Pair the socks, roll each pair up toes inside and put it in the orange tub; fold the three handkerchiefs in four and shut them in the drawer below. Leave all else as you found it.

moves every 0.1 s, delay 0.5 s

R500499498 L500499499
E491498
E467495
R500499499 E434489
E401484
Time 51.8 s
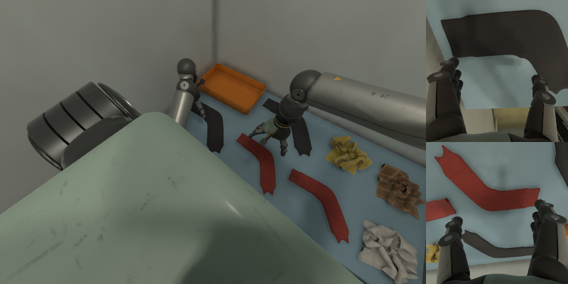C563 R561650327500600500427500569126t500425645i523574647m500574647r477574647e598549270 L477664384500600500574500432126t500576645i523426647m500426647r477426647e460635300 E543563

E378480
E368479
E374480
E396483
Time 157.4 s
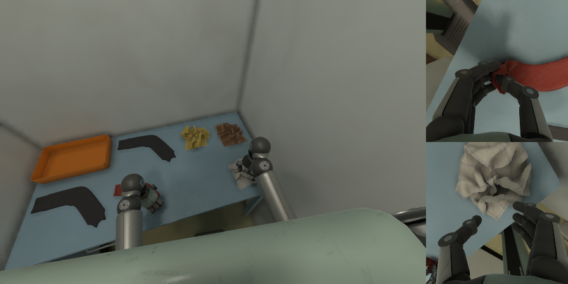C555 R546683334499600500590501456057t500462645i523537647m500537647r477537647e566640248 L432699301507600494423509563002t500506643i523496644m500486647r477494645e454639217 E491554

L491505505497500497500
L492506506498500497500
L494506505498500497500
L495505503
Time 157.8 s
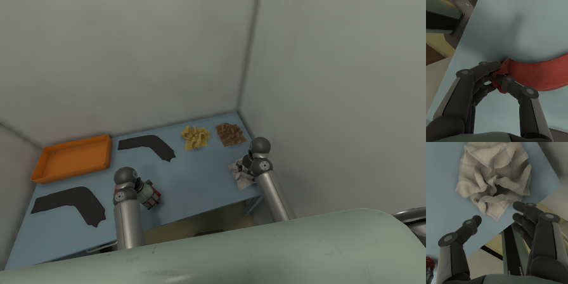C555 R546683334499600500590501456057t500462645i523537647m500537647r477537647e566640248 L429697304515598488424519562002t500506643i523496645m500487648r477494645e456639227 E491554

L497504501
L498503501500500500500
L499502500
hold
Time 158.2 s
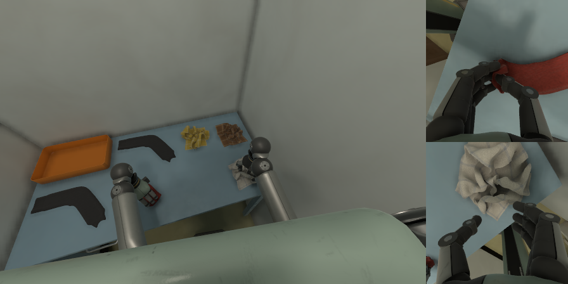C555 R546683334499600500590501456057t500462645i523537647m500537647r477537647e566640248 L425699307520597483425526561002t500506643i523496645m500486648r477494645e455639235 E491554

hold
hold
hold
hold
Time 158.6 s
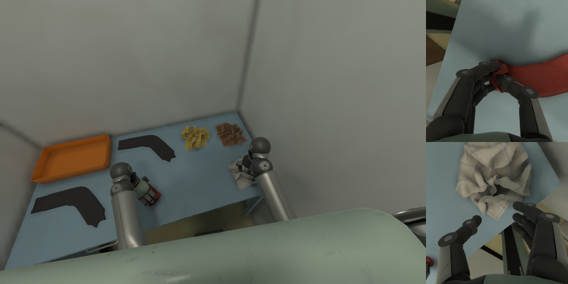C555 R546683334499600500590501456057t500462645i523537647m500537647r477537647e566640248 L424701308521596482426527561002t500506643i523496645m500486648r477494645e453639238 E491554

L499500501
L497500502
L495500503501499501500
L496500502503499503500t500493497m500510496
L497500501505500506500t500497498i500498500m500507497r500499500
L498500499507500508500t500502501i500495501m500505498r500497501
L498499500507500508500t500510502i500490502m500499499r500492502
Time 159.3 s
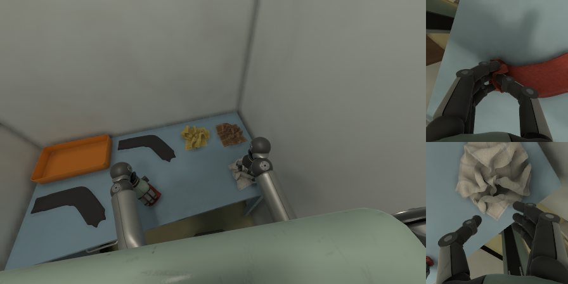C555 R546683334499600500590501456057t500462645i523537647m500537647r477537647e566640248 L423701309521596482426527561002t500506643i523496645m500486648r477494645e453639238 E491554

L497498501506500507500t500507502i500493502m500502499r500495502
L496497503505500506500t500510502i500493501m500498499r500492502
L495496503505500505500t500504501i500497501m500499500r500497501
L495495504504500505500t500505500i500495500m500495499r500495500
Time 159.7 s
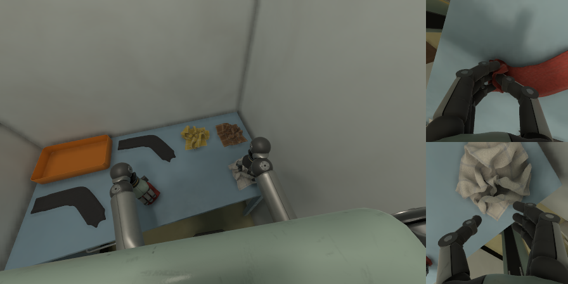C555 R546683334499600500590501456057t500462645i523537647m500537647r477537647e566640248 L422701310515598488424519562002t500506643i523495645m500487647r477493645e452639236 E491554

L494496505503500504500t500501500i500498500m500499500r500499500
L492495506t500504500i500496500m500496500r500496500
L491495506t500502500i500498500m500499501r500499500
L491495507t500505500i500495500m500496500r500495500
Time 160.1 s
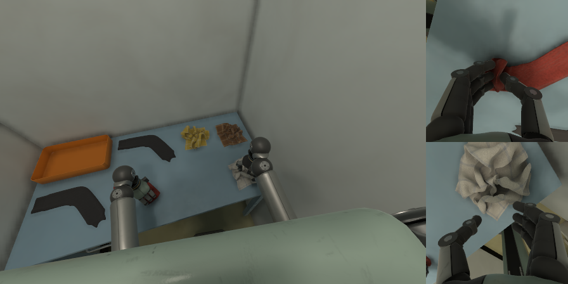C555 R546683334499600500590501456057t500462645i523537647m500537647r477537647e566640248 L420701311506600495422507563009t500514645i523488647m500487647r477488647e449640229 E491554

L491494507t500501500i500499500m500499500r500499500
L491492506t500504500i500496500m500496500r500496500
L493491505t500501500i500499500m500499500r500499500
L496490502t500505500i500496500m500495500r500495500
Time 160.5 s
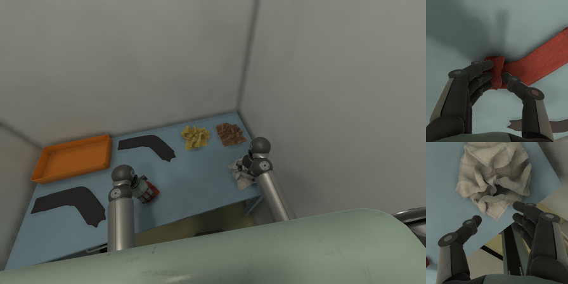C555 R546683334499600500590501456057t500462645i523537647m500537647r477537647e566640248 L417699313500600500422500563016t500517645i523484647m500484646r477484647e446640228 E491554

L499489500t500507500i500493500m500493500r500493500
L503489497t500510500i500490500m500490500r500490500
L506490494t500512500i500489500m500489500r500489500
L505494495t500512500i500489500m500489500r500489500
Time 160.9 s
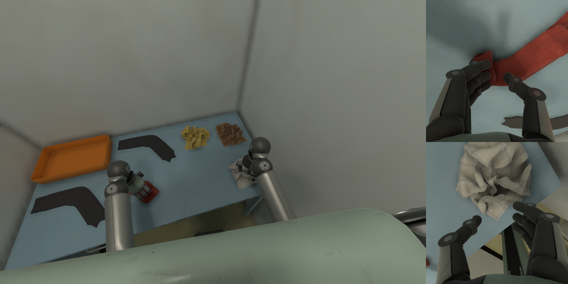C555 R546683334499600500590501456057t500462645i523537647m500537647r477537647e566640248 L413696317500600500422500563023t500521645i523480647m500480647r477480647e445640232 E491554

hold
L501500499
hold
hold
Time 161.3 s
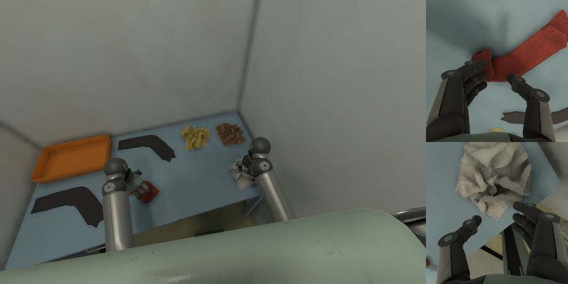C555 R546683334499600500590501456057t500462645i523537647m500537647r477537647e566640248 L413692317500600500422500563035t500527645i523474647m500474647r477474647e446640233 E491554

L504500497502499502500t500498500i500502500m500502500r500502500
L509501496503497505500t500495500i500505500m500505500r500505500
L513501495505496507500
L515502495506495508500t500495500i500505500m500505500r500505500
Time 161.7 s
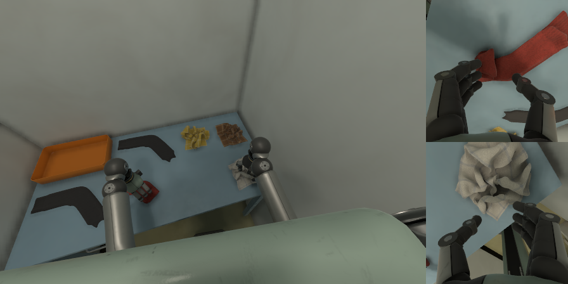C555 R546683334499600500590501456057t500462645i523537647m500537647r477537647e566640248 L414691316500600500422500563056t500538645i523464647m500464647r477464647e446640232 E491554

L516504495507495509500t500495500i500505500m500505500r500505500
L515505495508495510500t500497499i500502499m500502499r500502499
L513506495508496510500t500492498i500504499m500504499r500504499
L511506495508498510500t500497500i500503500m500503500r500503500
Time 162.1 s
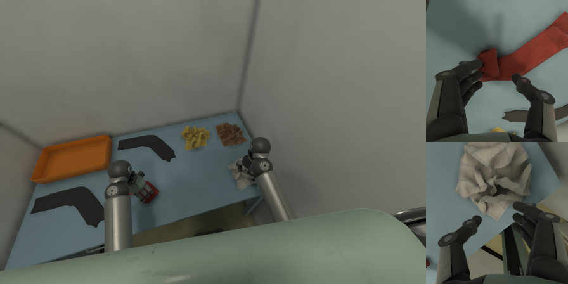C555 R546683334499600500590501456057t500462645i523537647m500537647r477537647e566640248 L416691315495600503420494560052t500536645i523466647m500466647r477466647e444640228 E491554

L510507496508500511500t500500501i500500501m500500501r500500501
L508509496507500511500t500497500i500502500m500502500r500502500
L505510496506500509500t500499500i500501500m500501500
L505510497505500508500t500499500i500501500m500501500r500501500
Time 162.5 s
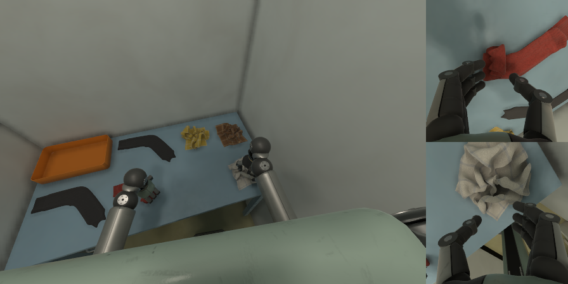C555 R546683334499600500590501456057t500462645i523537647m500537647r477537647e566640248 L423694313480597513418476553043t500531645i523471646m500471646r477471647e427638217 E491554

L504510497504500506500t500496499i500503499m500503499r500503499
L502508498503500504500t500499500i500501500m500501500r500501500
hold
L501501498t500495499i500502500m500502500r500503500
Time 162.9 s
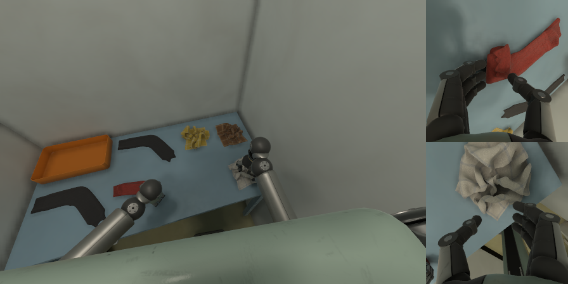C555 R547683334499600500590501456057t500462645i523537647m500537647r477537647e567640248 L426697312463590523423457548038t500528645i523473647m500472647r477473647e398627224 E491554

Lt500500501i500501500m500501500r500501500
Lt500499500
Li500501500
Lt500501500m500501500
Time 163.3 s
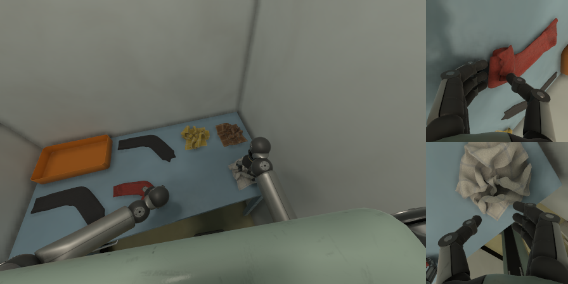C555 R547683334499600500590501456057t500462645i523537647m500537647r477537647e567640248 L426701311456585528427448545034t500526644i523474646m500474646r477475646e389620238 E491554

hold
hold
L501500499
hold
L500500500t500499500i500501500m500501500r500501500
